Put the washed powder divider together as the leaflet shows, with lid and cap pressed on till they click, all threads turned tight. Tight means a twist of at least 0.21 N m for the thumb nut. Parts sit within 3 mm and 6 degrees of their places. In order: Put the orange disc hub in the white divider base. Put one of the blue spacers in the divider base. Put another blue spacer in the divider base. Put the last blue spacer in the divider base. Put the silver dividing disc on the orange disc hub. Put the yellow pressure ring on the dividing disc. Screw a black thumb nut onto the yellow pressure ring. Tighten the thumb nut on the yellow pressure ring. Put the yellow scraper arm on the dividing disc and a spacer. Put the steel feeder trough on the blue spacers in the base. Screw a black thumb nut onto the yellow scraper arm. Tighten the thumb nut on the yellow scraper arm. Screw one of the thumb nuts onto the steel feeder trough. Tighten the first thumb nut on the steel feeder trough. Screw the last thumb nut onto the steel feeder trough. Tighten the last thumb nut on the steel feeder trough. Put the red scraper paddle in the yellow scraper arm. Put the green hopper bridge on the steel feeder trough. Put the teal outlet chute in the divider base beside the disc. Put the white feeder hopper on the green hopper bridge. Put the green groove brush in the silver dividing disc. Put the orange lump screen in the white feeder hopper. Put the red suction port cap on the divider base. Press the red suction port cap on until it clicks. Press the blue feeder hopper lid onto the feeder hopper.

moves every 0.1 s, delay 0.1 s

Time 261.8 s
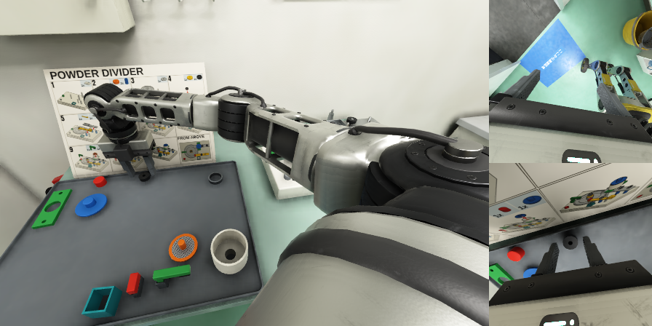C542 R427601349500600501599500512048e498547335 L393559179500600500568500573110e434521122 E453542

R500505500
hold
hold
R500500500500500500468
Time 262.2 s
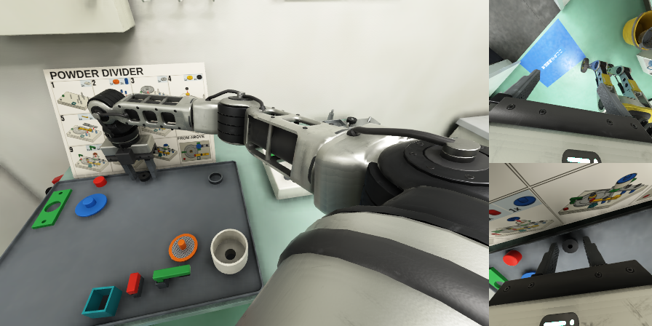C542 R427603349500600500599500512048e498548334 L393559179500600500568500573110e434521122 E453542

hold
hold
hold
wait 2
R500491500
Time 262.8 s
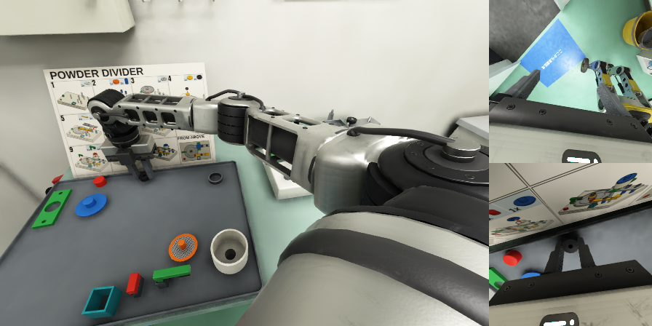C542 R427603349500600500599500512027e498548334 L393559179500600500568500573110e434521122 E453542

R502482501
R509479502
R517481504500501500500
R529484508500502500500
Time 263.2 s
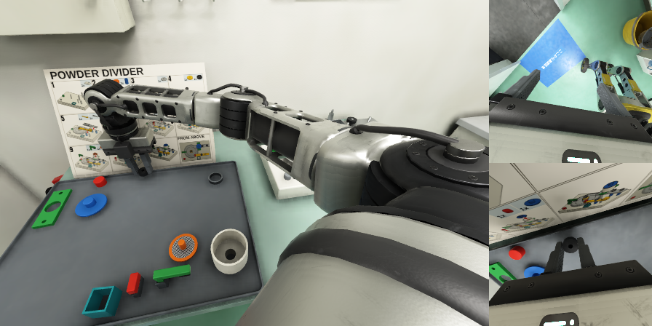C542 R429597350500600500599500512027e500545336 L393559179500600500568500573110e434521122 E453542

R539487510499504500500
R547488511499506500500
R550488512500507499500
R551489512500508499500
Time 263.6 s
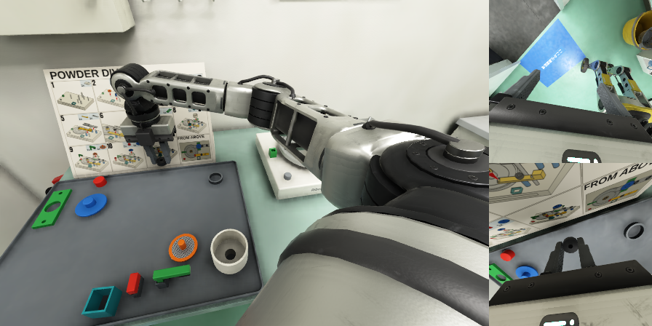C542 R448589354499600501600501504027e522544344 L393559179500600500568500573110e434521122 E453542

R550489513499508499500
R551489513499508499500
R551488513500508500500
R551488512500508500500
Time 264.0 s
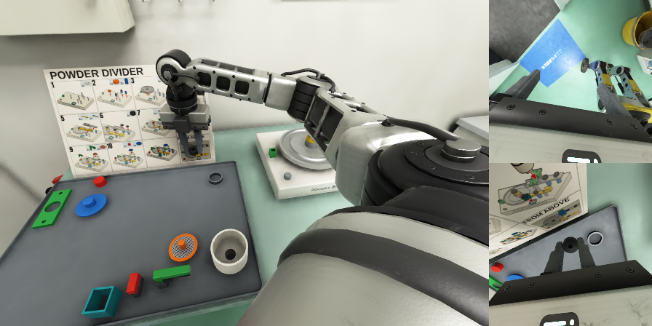C542 R470584360500600500600500492027e543542346 L393559179500600500568500573110e434520122 E453542

R551489512499508499500
R550489513499508499500
R550488513500508500500
R550488512500507500500
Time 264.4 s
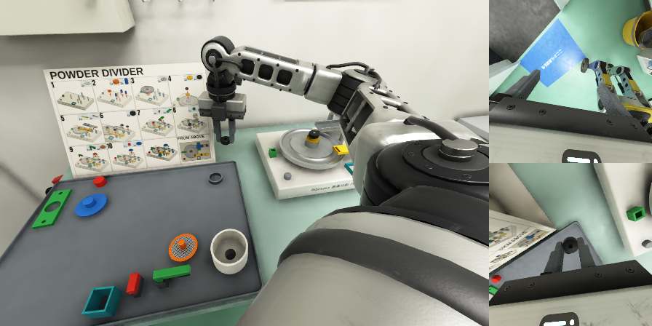C542 R493579365500600500598500480027e562538342 L393559179500600500568500573110e434520122 E453542

R551489512500507500500
R551488513500508500500
R550488513500508499500
R550489513500508499500
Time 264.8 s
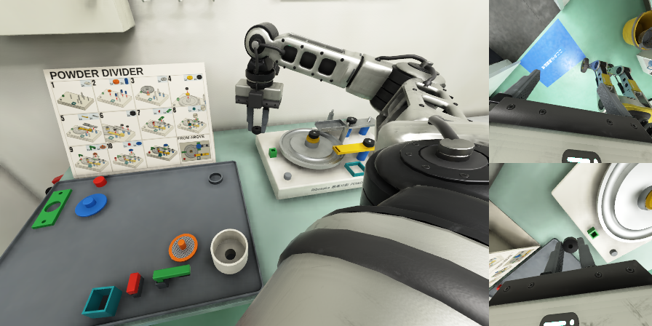C542 R515574371499600500595501469027e578533334 L393559179500600500568500573110e434521122 E453542

R551489513500508500500
R551489513500508500500
R551489513500508500500
R551491513500508499500
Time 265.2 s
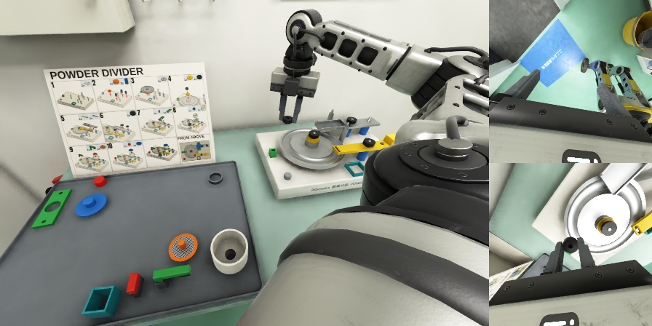C542 R537569376499600500590501457027e589529325 L393559179500600500568500573110e434521122 E453542

R551493512500508499500
R551494512500508500500
R552495513500508500500
R552497513500508499500
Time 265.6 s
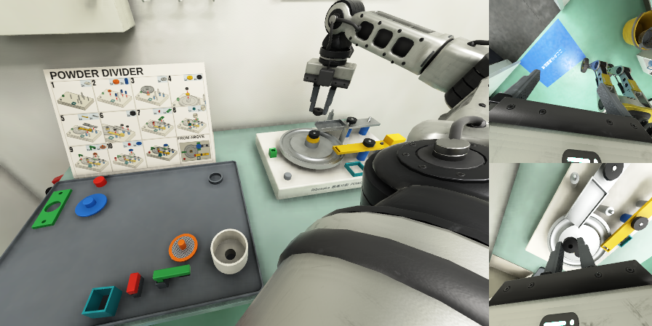C542 R560566382499600500585501447027e594526319 L393559179500600500568500573110e434521122 E453542

R551498513500508499500
R551499513500508499500
R552500513500508500500e499503501
R549500512501507500500
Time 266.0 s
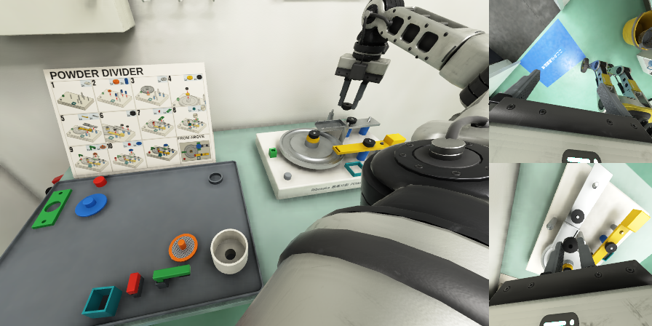C542 R583565387500600499577500437027e595526318 L393559179500600500568500573110e434520122 E453542

R543501512501505499500
R534504509500503499500
R524508507
R514513505
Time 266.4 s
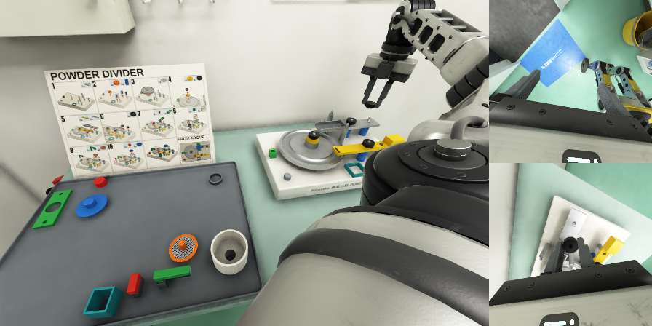C542 R601567391499600499573500431027e592527322 L393560179500600500568500573110e434520122 E453542

R506516502
R502513501
R500509500
R500504500500501500500
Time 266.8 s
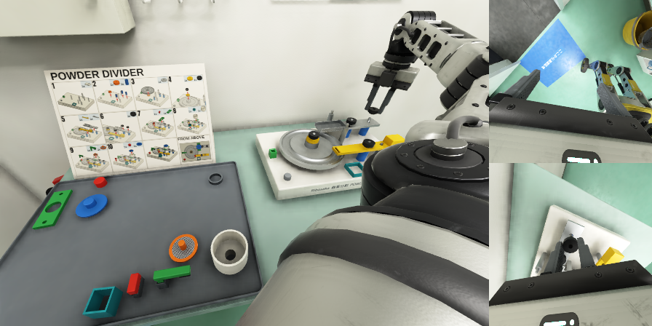C542 R603573392500600500573500432027e592528322 L393560179500600500568500573110e434520122 E453542

R500501500
hold
hold
hold
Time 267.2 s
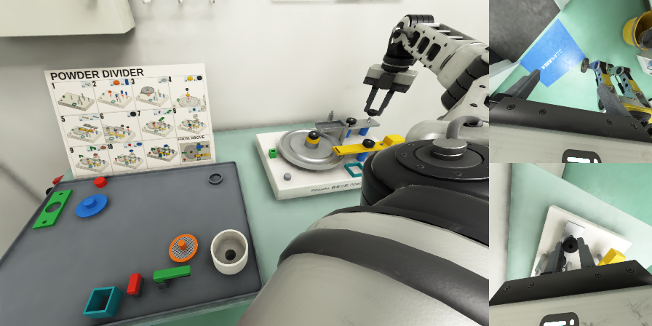C542 R603574392500600500572500431027e592528322 L393560179500600500568500573110e434520122 E453542

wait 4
R500501500
R500503500
R500504500
R500504500
R501504500
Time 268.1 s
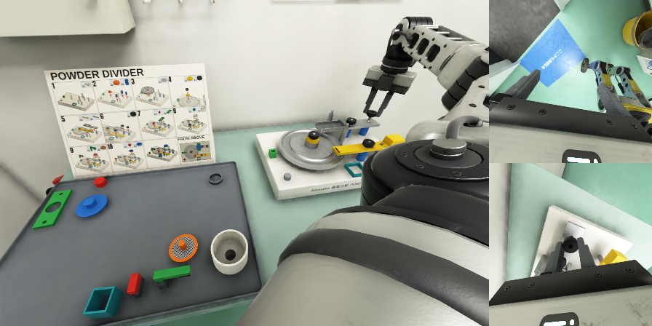C542 R603575392500600500572500431027e592528321 L393560179500600500568500573110e434520122 E453542

R501505500
R500505500
R500504500
R500504500
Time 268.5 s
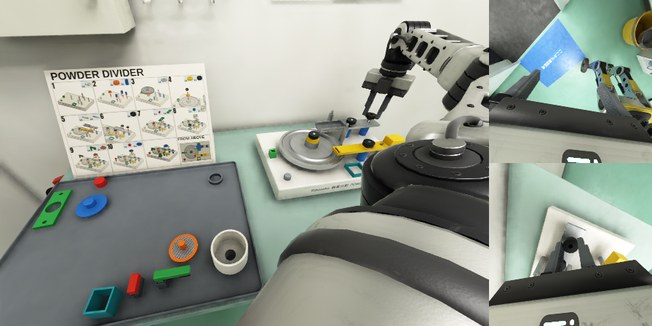C542 R604577392500600500572500431027e592528321 L393560179500600500568500573110e434520122 E453542

R500505500
R500504500
R500503500
hold
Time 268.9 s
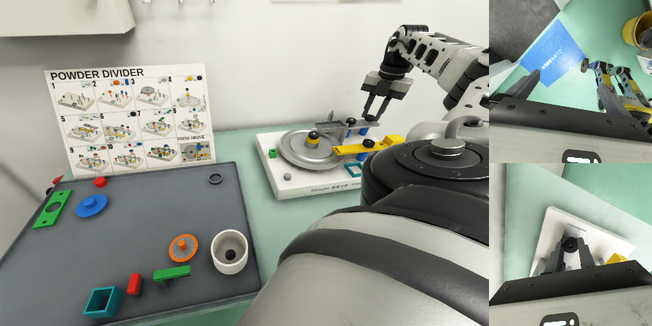C542 R604579392500600500572500431027e592528321 L393560179500600500568500573110e434520122 E453542

hold
R500502500500510500500
R500501500500529500500
R500501500500542500500
R500501500500546500500
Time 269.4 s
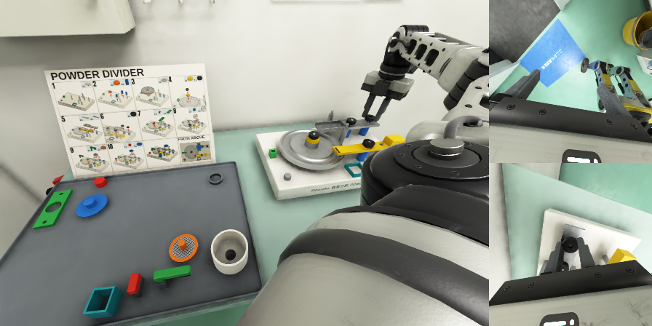C542 R604578392500600500550500414027e593527321 L393560179500600500568500573110e434520122 E453542

R500501501500547500500
R500501501500547500500
R500501501500547499500
R500501501500546499500
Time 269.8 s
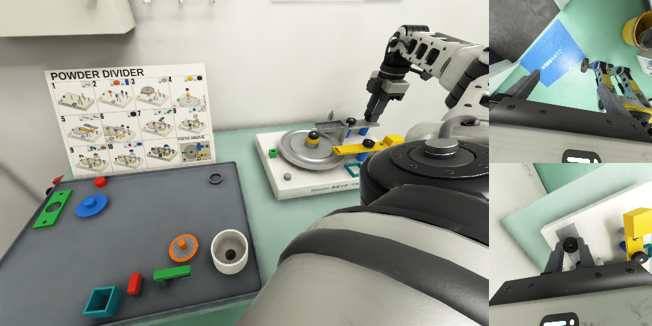C542 R604579392500600500482500402027e593527321 L393560179500600500568500573110e434520122 E453542

R500501501500546500500
R500501501500547500500
R500501501500547500500
R500501501500546500500
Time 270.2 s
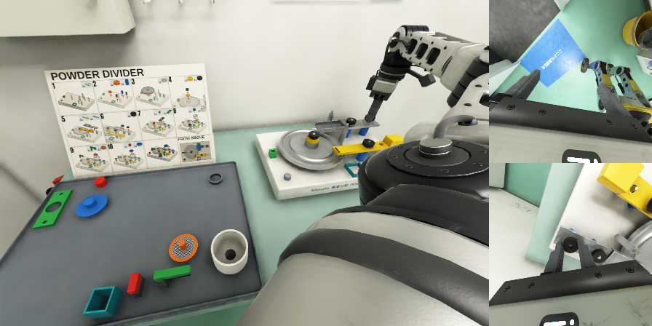C542 R604579392500600500423500437027e593526321 L393560179500600500568500573110e434520122 E453542

R500501501500546500500
R500502501500547500500
R500501501500547500500
R500501501500546500500
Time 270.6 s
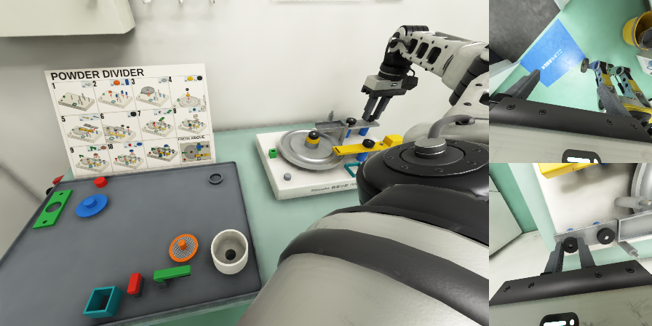C542 R604579392500600500400500502027e593525321 L393560179500600500568500573110e434520122 E453542

R500501501500546500500
R500502501500547500500
R501501501500547500500
R501501501500547500500
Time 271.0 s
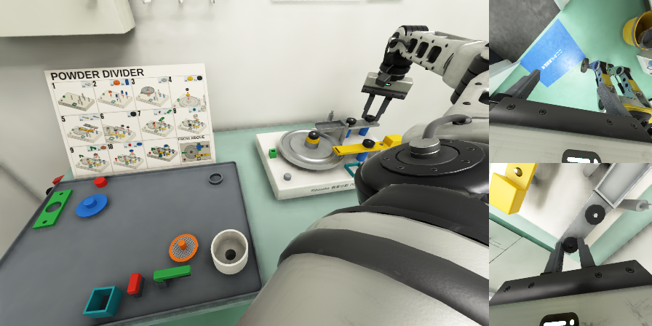C542 R603579392500600500425500566027e593525321 L393560179500600500568500573110e434521122 E453542

R501502501500547500500
R501501501500546500500
R501501501500546500500
R501501501500547500500
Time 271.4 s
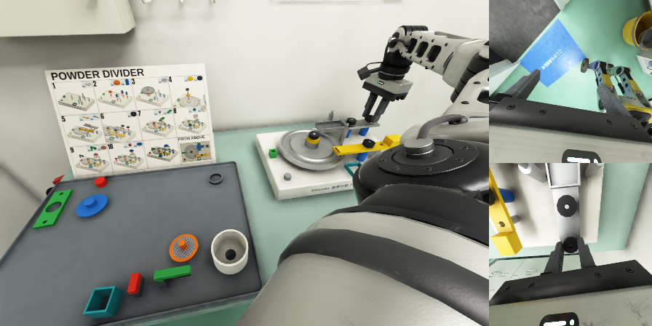C542 R603579392500600500485500599027e592524321 L393560179500600500568500573110e434520122 E453542

R501501501500547500500
R501502501500547500500
R501502501500547500500
R501501500500546500500
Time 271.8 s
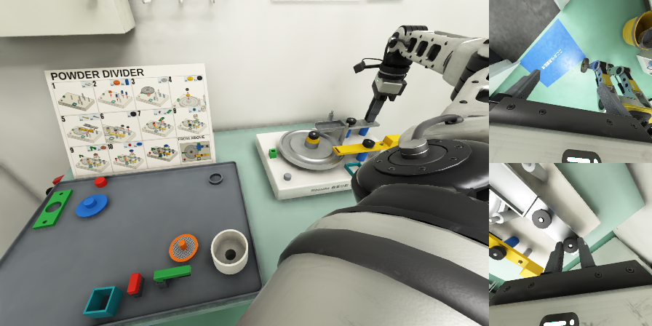C542 R603579392500600500553500585027e592524321 L393560179500600500568500573110e434520122 E453542

R501501500500546500500
R501501500500546500500
R501501500500535499500
R501501500500516500500
